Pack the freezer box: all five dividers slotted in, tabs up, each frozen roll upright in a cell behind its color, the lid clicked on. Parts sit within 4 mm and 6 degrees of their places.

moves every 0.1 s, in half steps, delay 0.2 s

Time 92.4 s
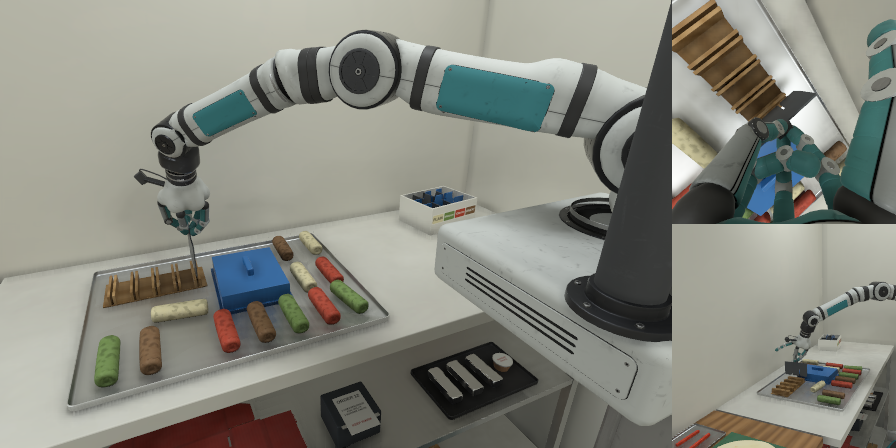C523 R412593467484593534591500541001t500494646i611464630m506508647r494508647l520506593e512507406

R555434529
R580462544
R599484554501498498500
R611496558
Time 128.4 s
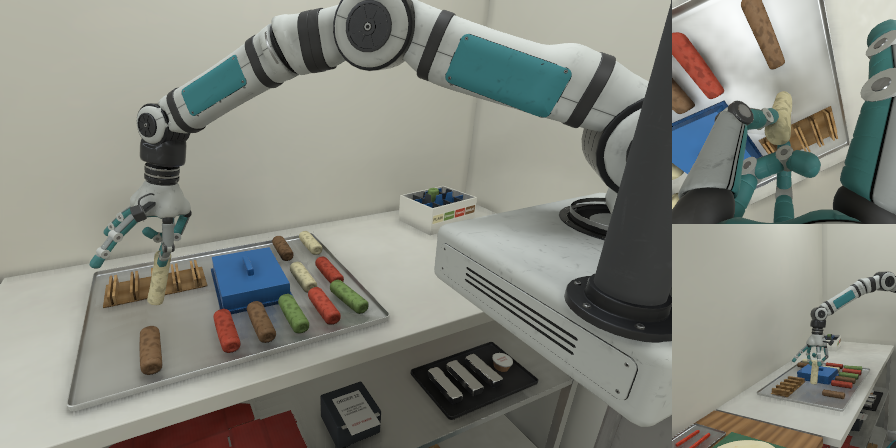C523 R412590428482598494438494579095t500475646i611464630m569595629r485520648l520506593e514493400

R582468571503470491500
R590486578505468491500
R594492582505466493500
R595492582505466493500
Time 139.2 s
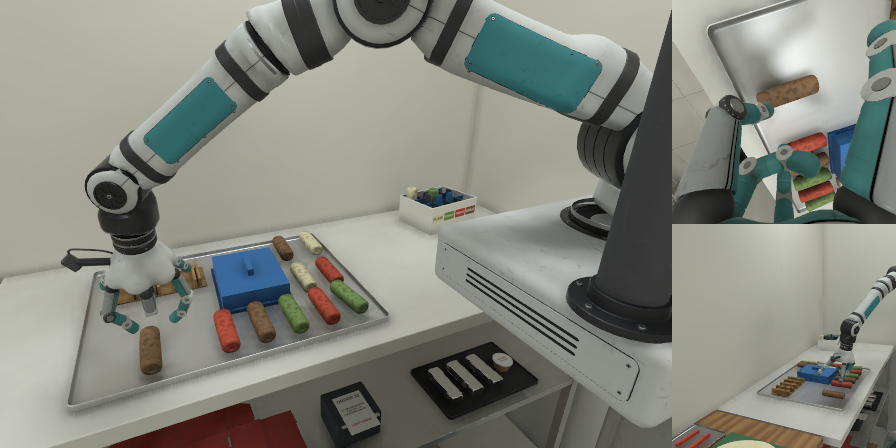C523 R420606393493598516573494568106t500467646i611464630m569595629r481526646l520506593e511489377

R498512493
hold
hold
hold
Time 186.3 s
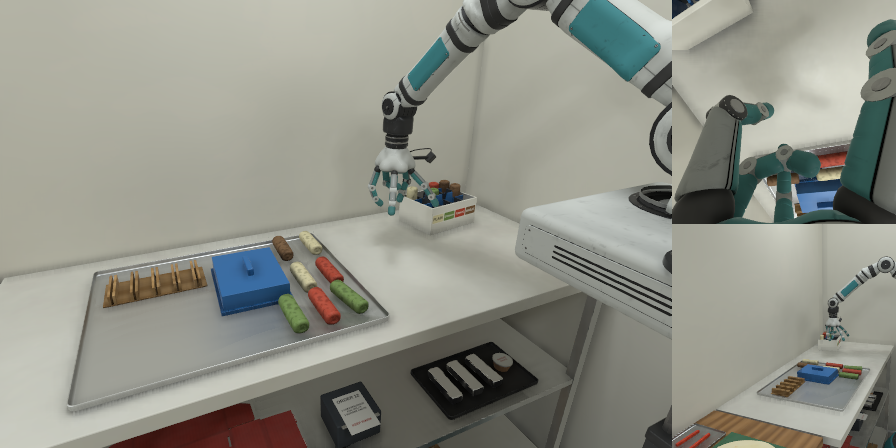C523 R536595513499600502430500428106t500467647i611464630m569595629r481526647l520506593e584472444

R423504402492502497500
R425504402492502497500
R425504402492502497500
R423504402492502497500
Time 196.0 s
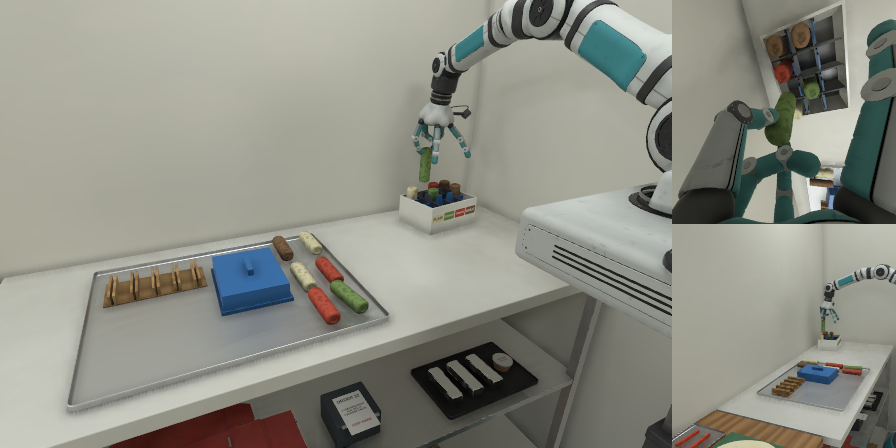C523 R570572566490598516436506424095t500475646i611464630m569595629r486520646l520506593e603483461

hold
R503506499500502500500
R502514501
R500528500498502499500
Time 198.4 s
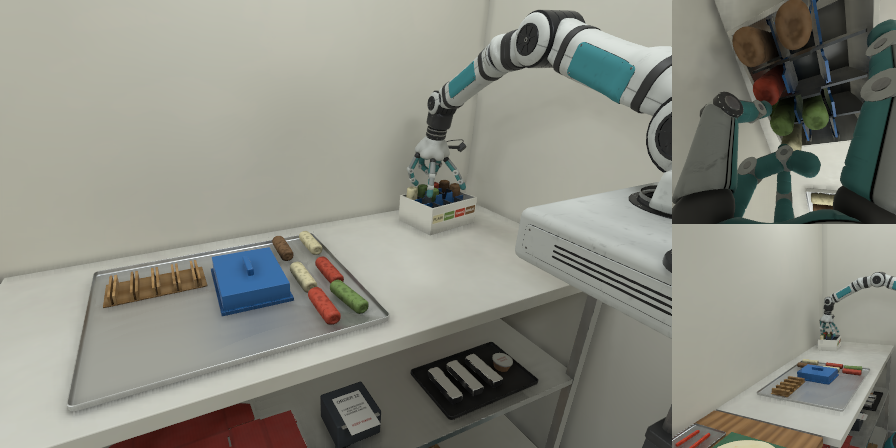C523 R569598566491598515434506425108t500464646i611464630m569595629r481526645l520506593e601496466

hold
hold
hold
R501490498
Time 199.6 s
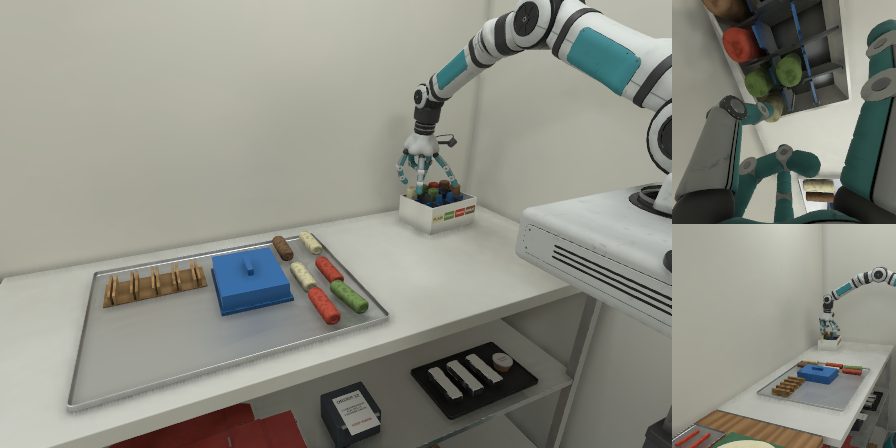C523 R557593553495599511433504426106t500467647i611464630m569595629r481527646l520506593e596487461

R416508405489504496500
R416508405489504494500
R416508405489504494500
R416506405489502496500
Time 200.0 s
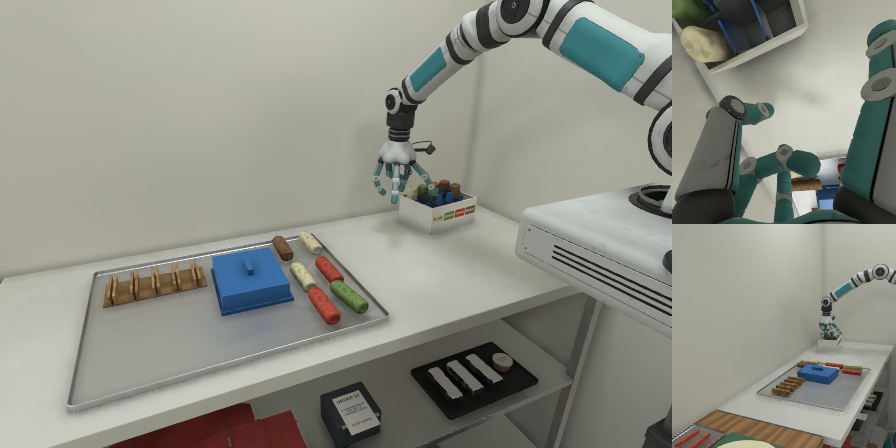C523 R538595531499600503430502428106t500467647i611464630m569595629r481527646l520506593e586483453

R418506404489502496500
R418508404489504496500
R417508406489504496500
R417508406489504496500
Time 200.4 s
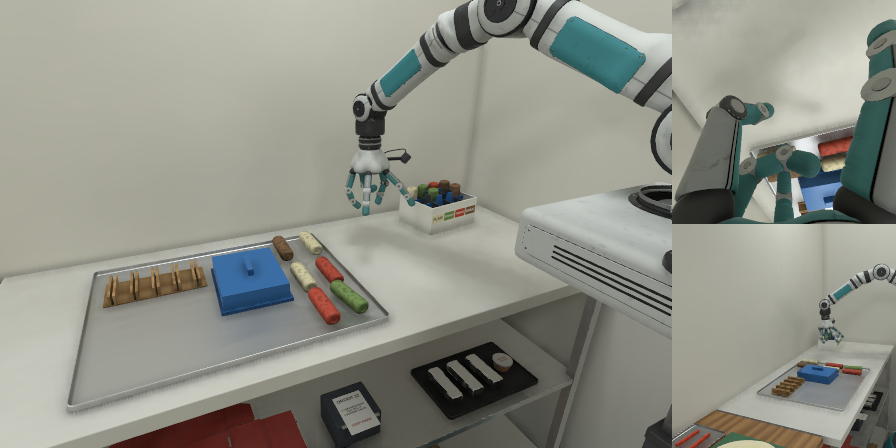C523 R519597510503600495429499430106t500467647i611464630m569595629r481527646l520506593e575483446

R420510409489504496500
R428520418490502498500
R440532431492502499500
R456548446
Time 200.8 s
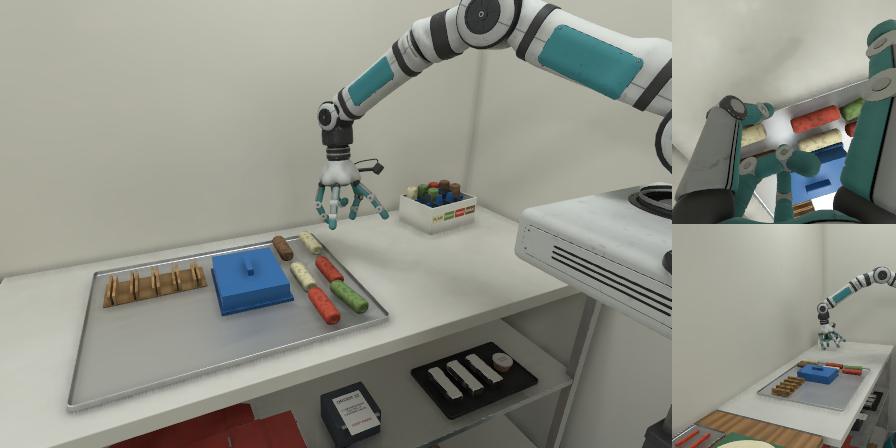C523 R500599490507599487427496432106t500467647i611464630m569595629r481527646l520506593e565487439

R471556462
R483544477
R490528486
R496512492
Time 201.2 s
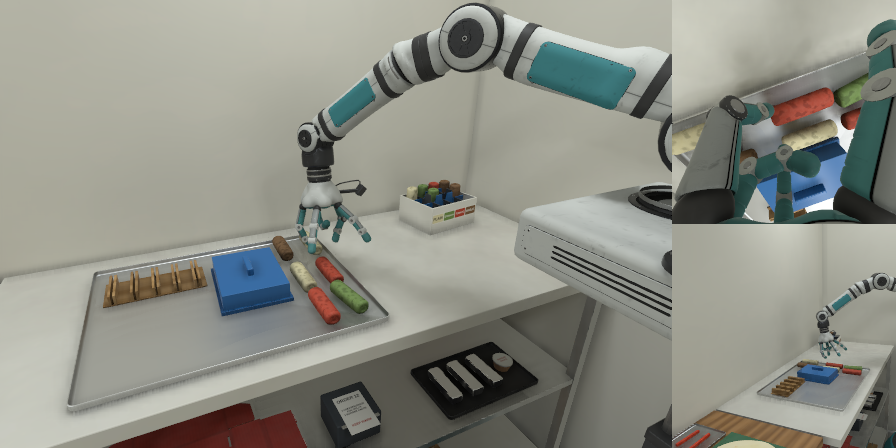C523 R490610479508598484426495433106t500467647i611464630m569595629r481527646l520506593e557496436

hold
hold
hold
hold
R504498500
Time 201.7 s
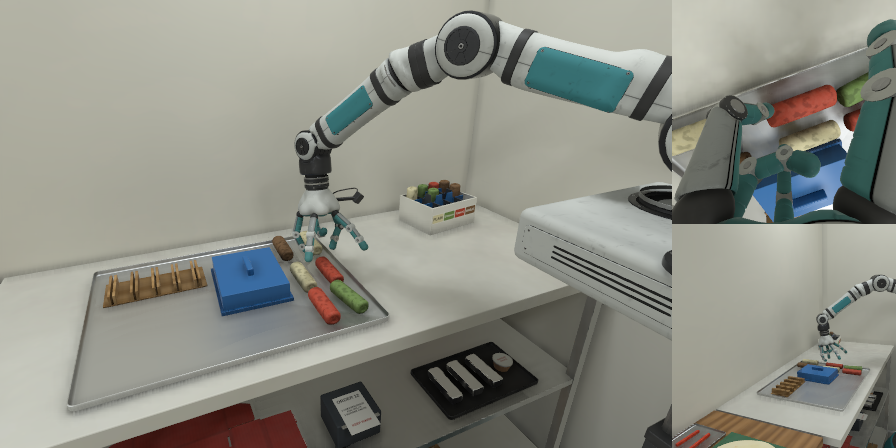C523 R489613478507599484426495433106t500467647i611464630m569595629r481527646l520506593e556499436

hold
R504498501
hold
hold
hold
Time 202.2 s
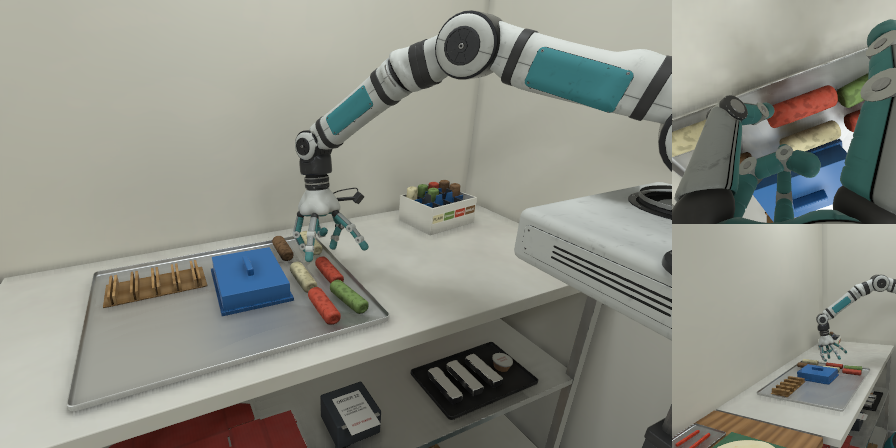C523 R489613478507599484426495433106t500467647i611464630m569595629r481527646l520506593e556499436

R503502499
R503510499
R504520500
R504526500
R503530499
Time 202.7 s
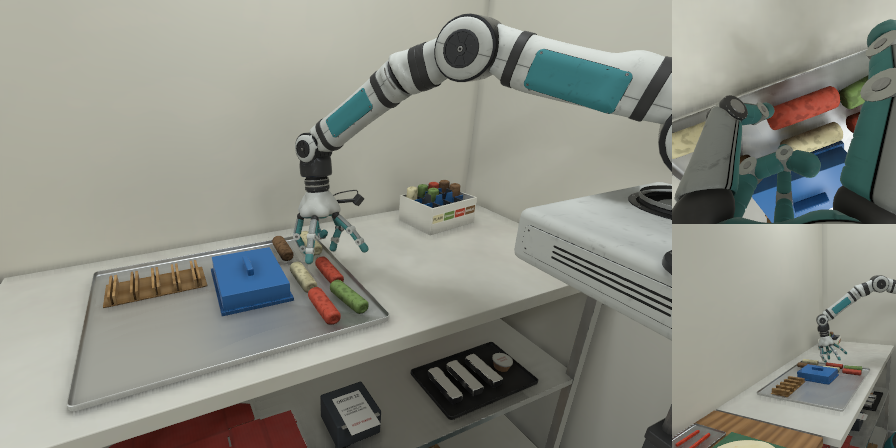C523 R489615478507599484426495433106t500467647i611464630m569595629r481527646l520506593e556500436

R503530499
R503522499
R504512500
R504504500500502500500
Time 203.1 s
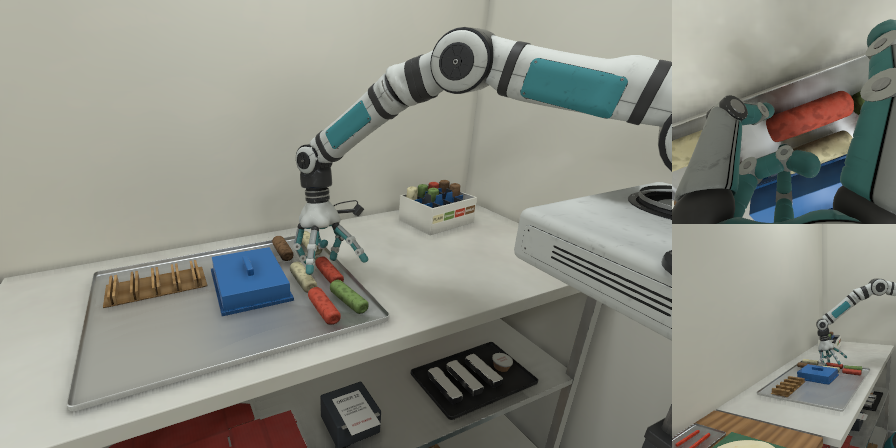C523 R490622478507598484426495433106t500467647i611464630m569595629r481527646l520506593e555505437

hold
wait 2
Rt500508500r504494501
hold
Rr504494500
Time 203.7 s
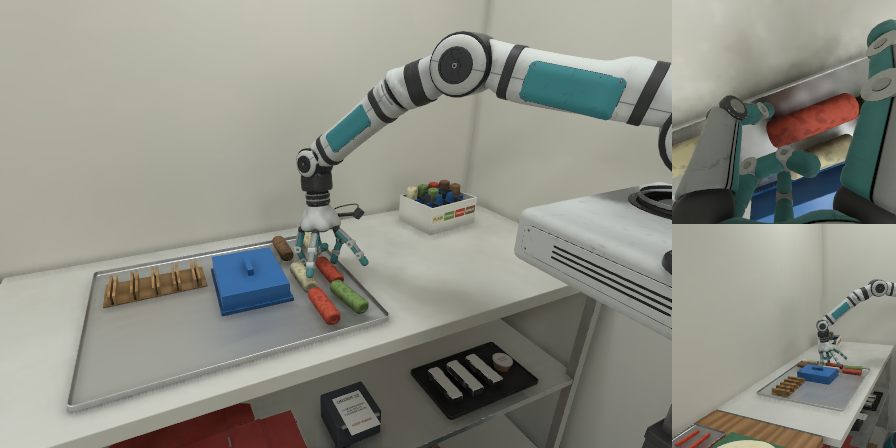C523 R490624478507598484425495434106t500467647i611464630m569595629r481527646l520506593e555506437

hold
Rt500501500
Rt500502500r502497499
Rt500503499r503495498
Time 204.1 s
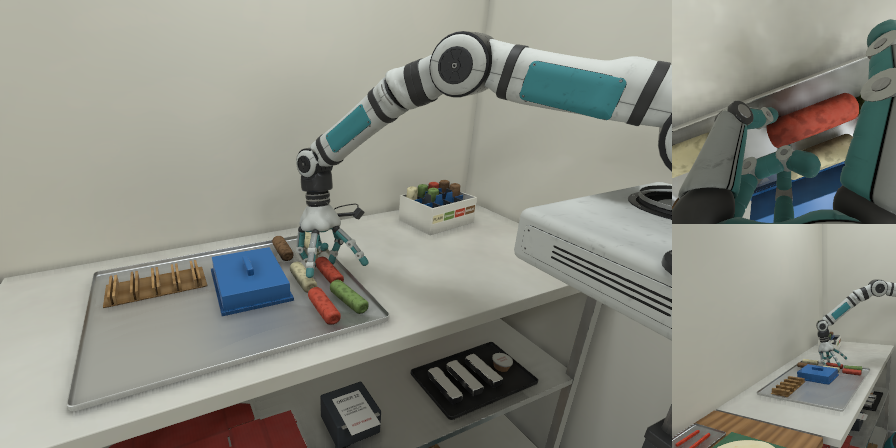C523 R490624478507598484425495434097t500475647i611464630m569595629r484522647l520506593e555506437

Rt500504498r504494497
Rr504493497
Rt500504498r505493497
Rr505492496
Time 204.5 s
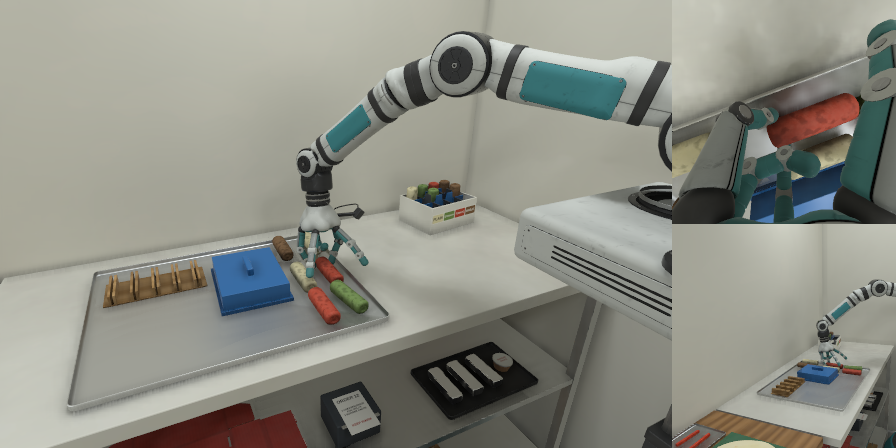C523 R490624478507598484425495434096t500475647i611464630m569595629r485521647l520506593e555506437

hold
R503494499
R503486497
R505474493
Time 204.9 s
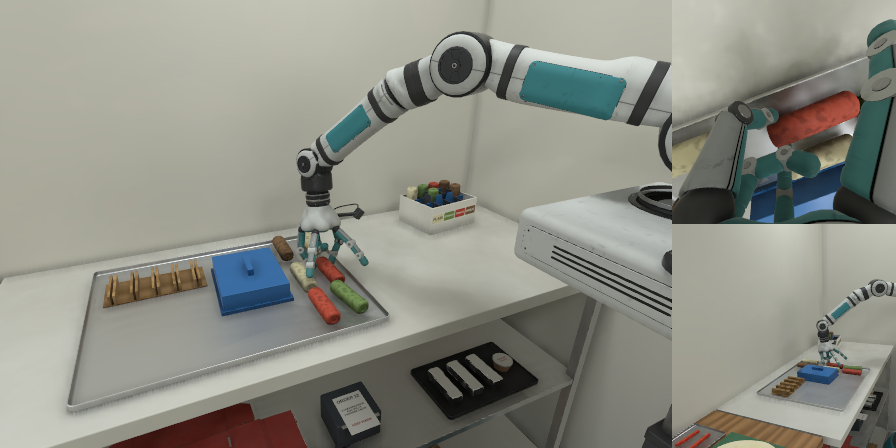C523 R490624478507598484425495434095t500475647i611464630m569595629r487520647l520506593e555506437

R507454486
R511438481
R514434473
R518436464
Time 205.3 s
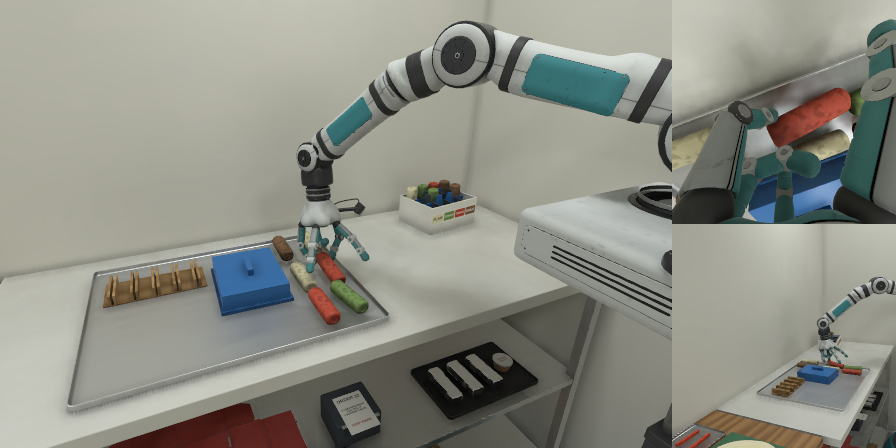C523 R490618477507598484425495434095t500475647i611464630m569595629r487520646l520506593e555501436

R522438457
R525440456
R528434465500498500500
R530424481
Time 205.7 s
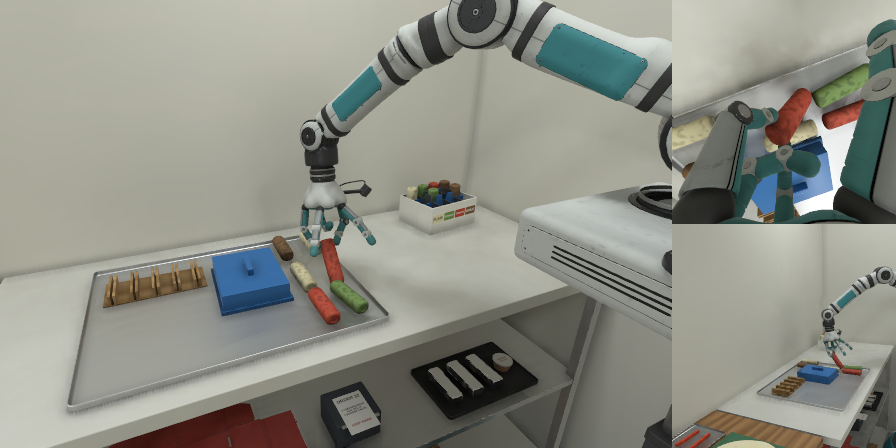C523 R493606471507599485425495434095t500475647i611464630m569595629r487520646l520506593e559485431

R535412504502498501500
R542408530504498501500
R555422554506498502500
R566446569506496502500
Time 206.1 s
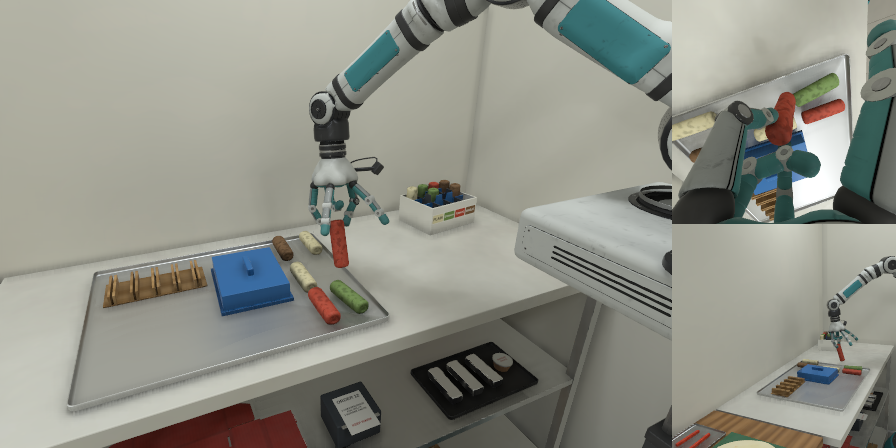C523 R500589465506599486426495433095t500475647i611464630m569595629r487520646l520506593e567471426

R578470584508496503500
R585486593509496503500
R589492594509496503500
R587490594509496503500
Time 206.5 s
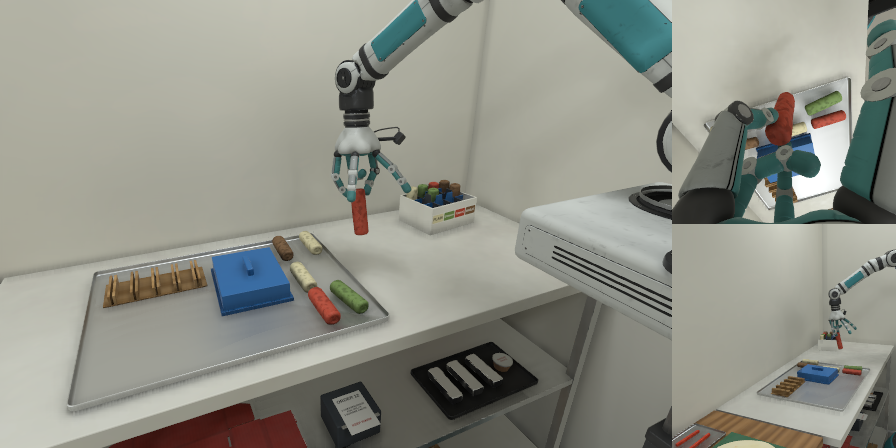C523 R514576481504599491428497431095t500475647i611464630m569595629r487520646l520506593e578463428

R587490594511496504500
R589492594511496504500
R589492594509496505500
R587490594509496505500
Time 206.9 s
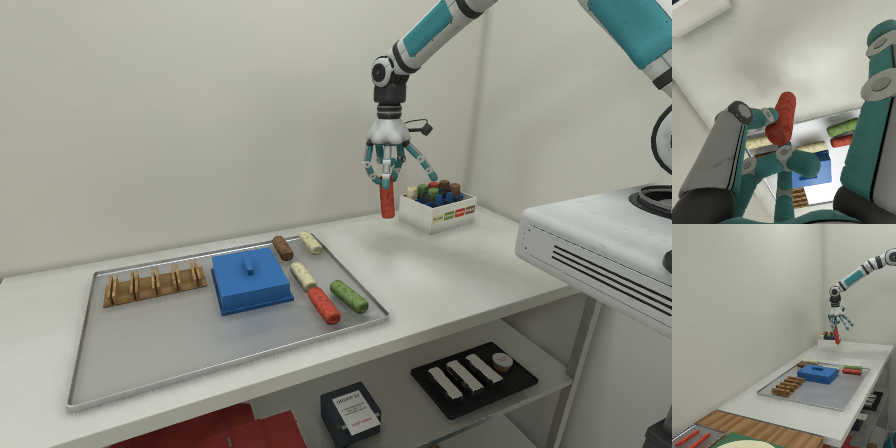C523 R533575502501600498430499428095t500475647i611464630m569595629r487520646l520506593e587461434

R587490594511498504500
R587490594511498504500
R587490594509496505500
R589492594509496505500
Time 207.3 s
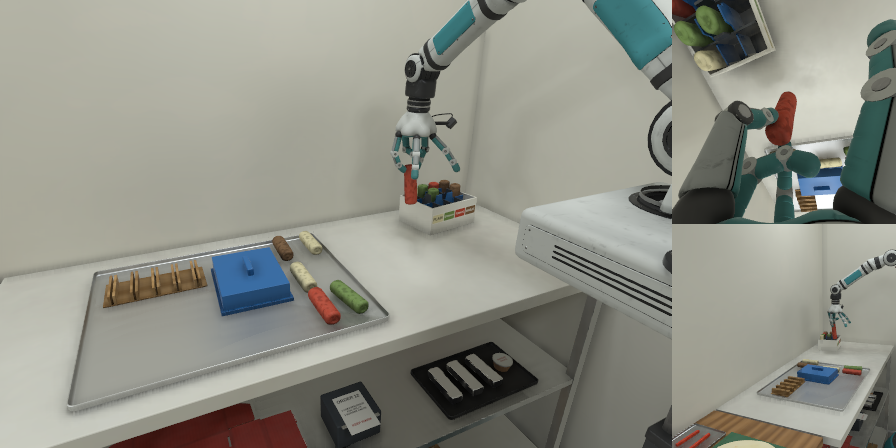C523 R549574521498600504432501427095t500475647i611464630m569595629r487520646l520506593e596462441

R589492594511496504500
R586492591511496504500
R576494583507498505500
R564498568506498502500
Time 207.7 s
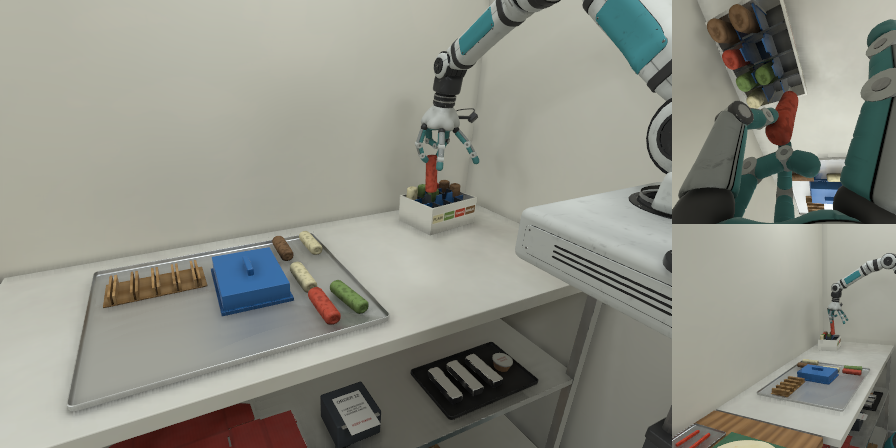C523 R571572545493599511435504425095t500475647i611464630m569595629r487520646l520506593e604467449

R545500546
R525500526
R509500510502500501500
hold
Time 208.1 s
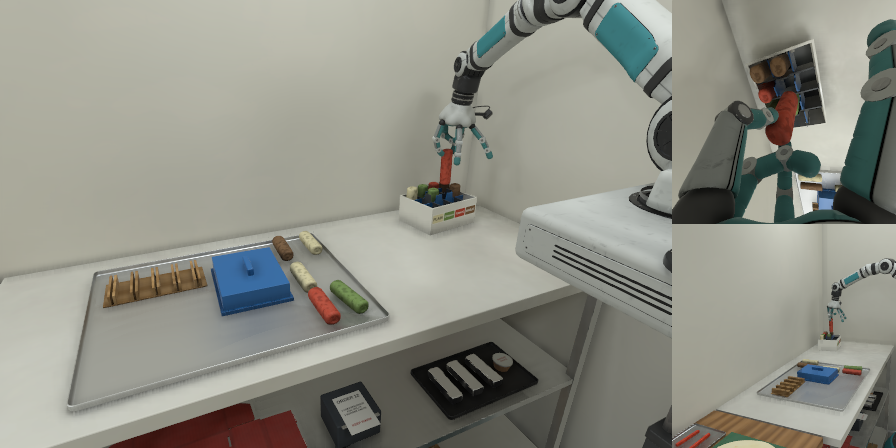C523 R585572561491599515436505423095t500475647i611464630m569595629r487520646l520506593e610475457

hold
hold
hold
hold
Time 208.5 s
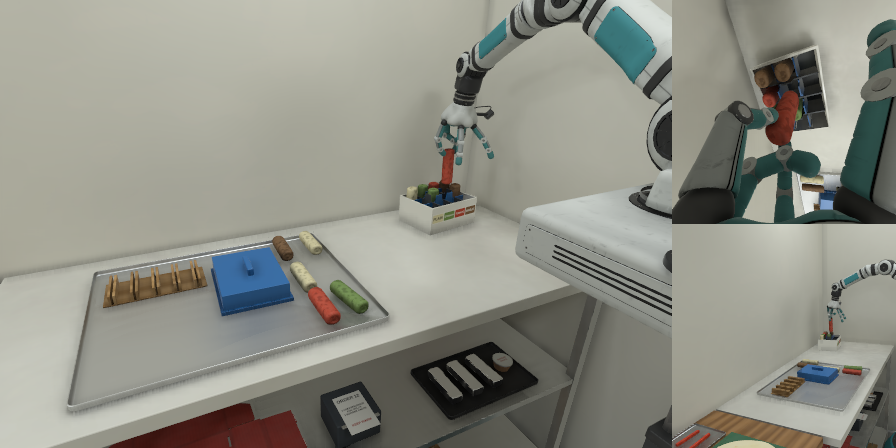C523 R586572562491598515436506423095t500475647i611464630m569595629r487520646l520506593e610476458

R500498496
hold
hold
hold
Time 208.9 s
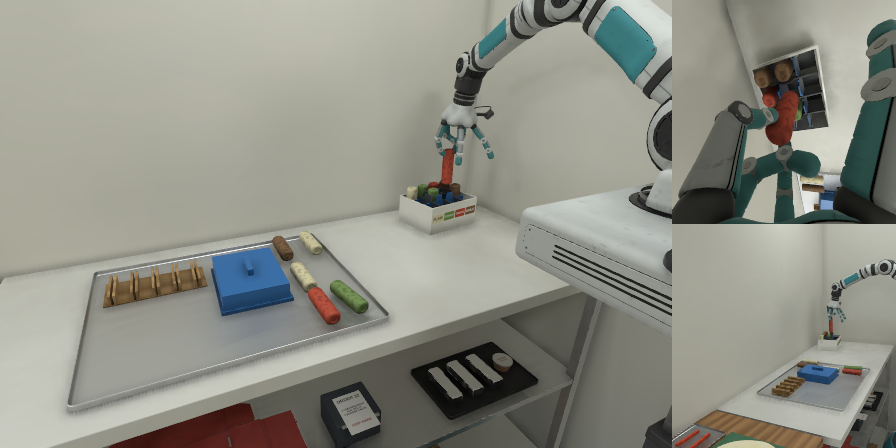C523 R586572562491598515436506424095t500475647i611464630m569595629r487520646l520506593e610476458

R503504499503502503500
R502514501505504504500
R500528500505506504500
R500540500505504504500
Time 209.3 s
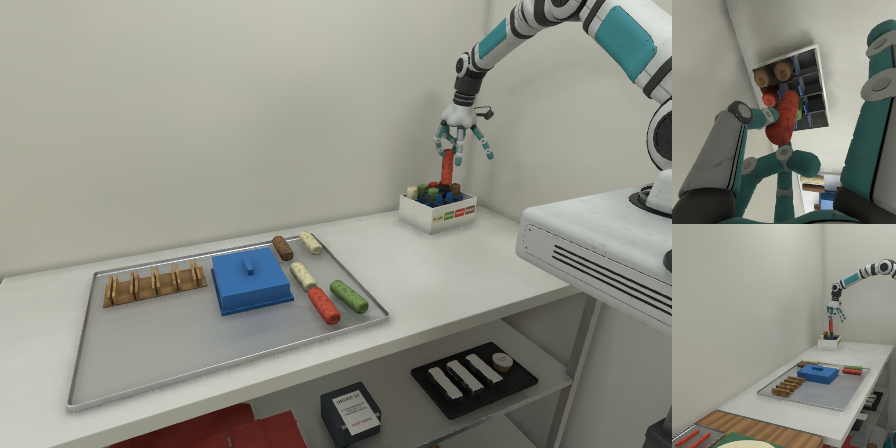C523 R586573562490598516435506424095t500475647i611464630m569595629r487520646l520506593e610476458

R501550498
R503556499
R501556498
R501554498
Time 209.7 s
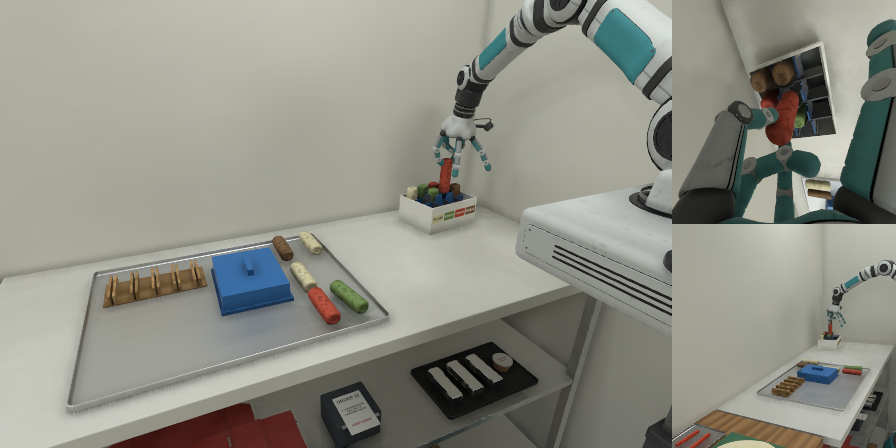C523 R586580563488597519433507426095t500475647i611464630m569595629r487520646l520506593e610478459

R501546498
R503536499
R503522499
R501510496
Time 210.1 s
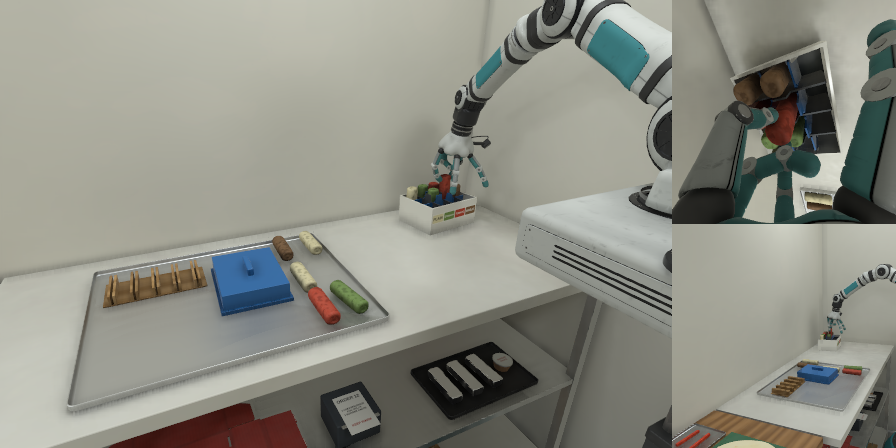C523 R585594563488597519433506426095t500475647i611464630m569595629r487520646l520506593e610483463

hold
hold
hold
Rt500490499r496505499
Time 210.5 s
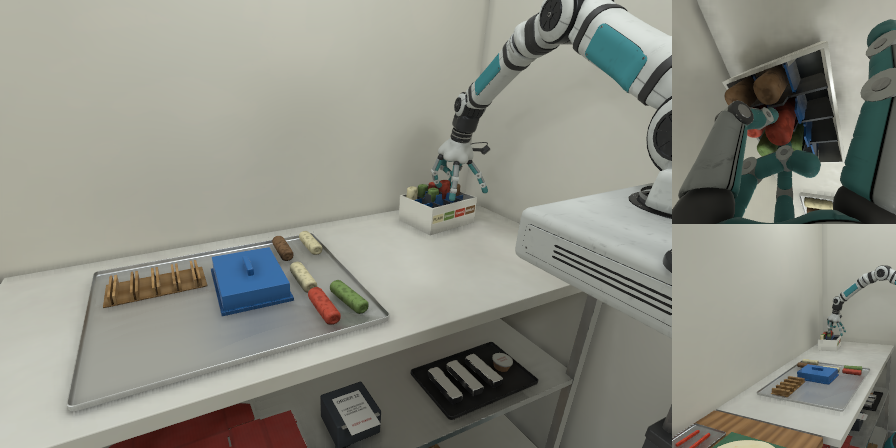C523 R586598562488597519433507426095t500475647i611464630m569595629r487520646l520506593e610485463

Rt500490498
Rt500490498
Rt500497501r496504501
Rt500503501r498502501
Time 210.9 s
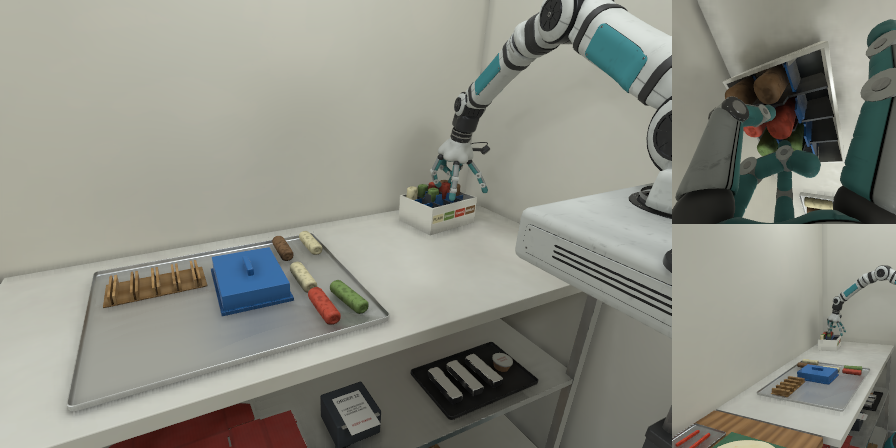C523 R586598562488597519433507426101t500468646i611464630m569595629r485522645l520506593e610485463

Rt500505501r499500501
hold
hold
hold
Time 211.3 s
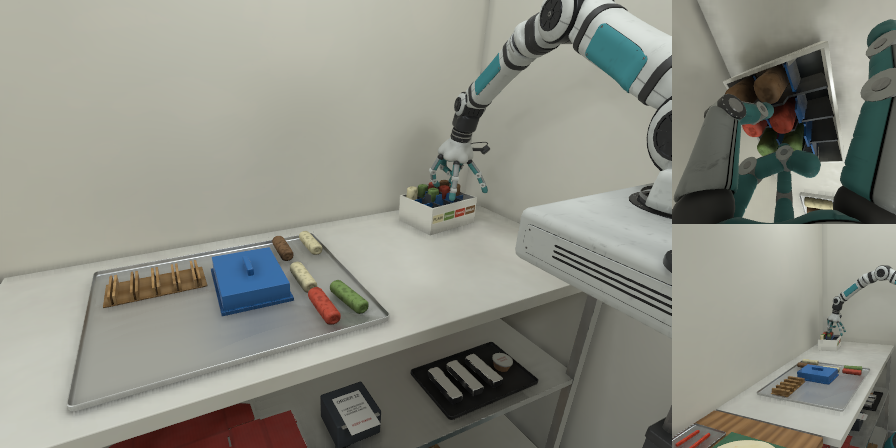C523 R586598562488597519433507426105t500468646i611464630m569595629r482526646l520506593e610485463

hold
hold
hold
hold
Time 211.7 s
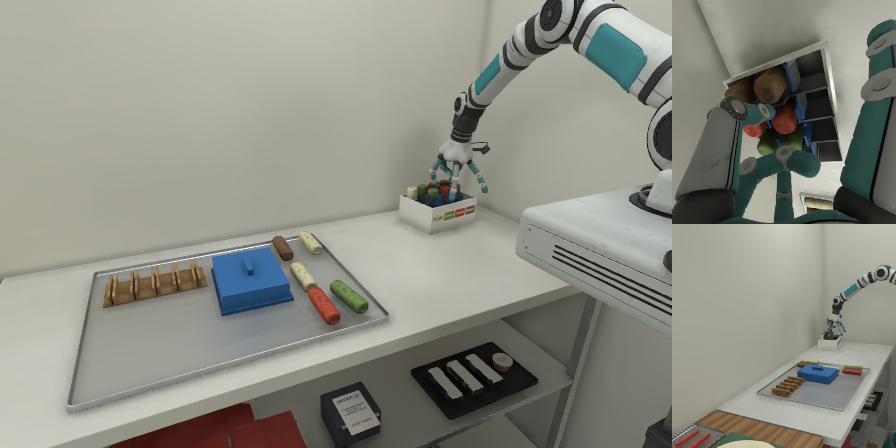C523 R586598562488597519433507426103t500469646i611464630m569595629r482525646l520506593e610485463

hold
hold
hold
R503490499
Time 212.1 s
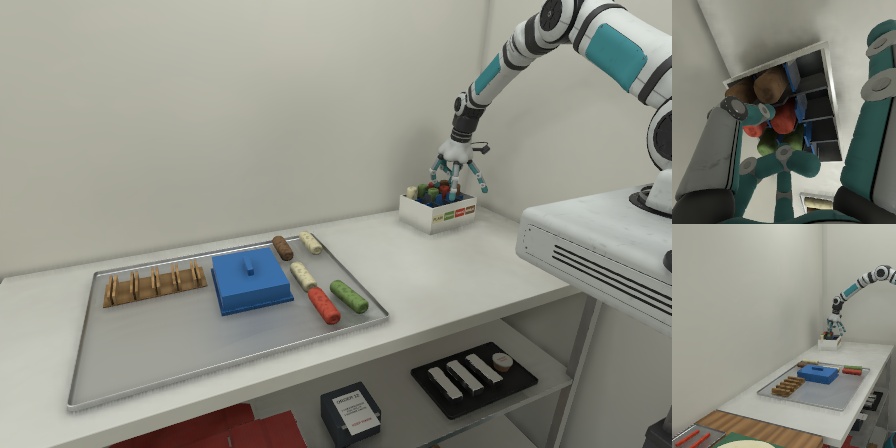C523 R586598562488597519433507426103t500469646i611464630m569595629r482525646l520506593e610485463

R501482498500502500500
R492474493498508499500
R481472487496516499500
R468480478494528498500
